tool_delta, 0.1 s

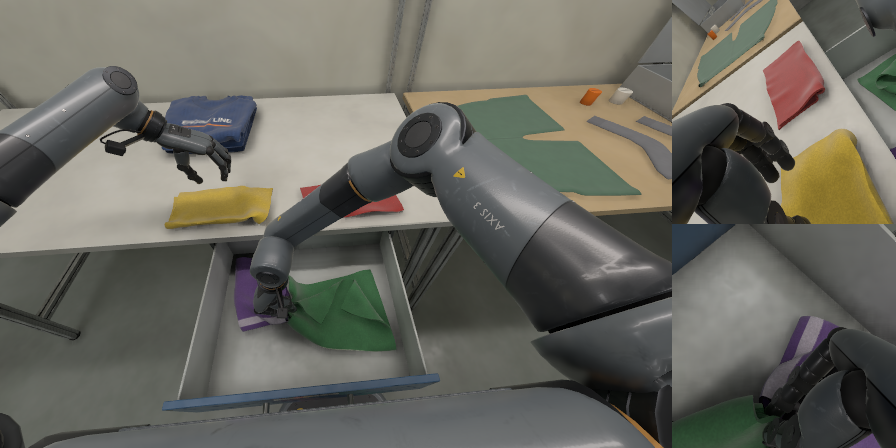R -127 648 224, 45 89 5, -89 45 -9, 2, tips 17 32 124, 24 50 125, 6 51 126, -13 47 121. L -310 419 477, 3 100 0, -96 3 -27, 42, tips 17 -18 124, 26 -76 125, 6 -76 125, -15 -76 121. Base. Head -5 52. Camera 1365, 0 79 61, 100 0 0

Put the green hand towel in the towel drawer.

R500500500495501501498t501508497i501506500m500511500r499515501 L500500500500500500501t500500500i500500500r500499500 B500500500
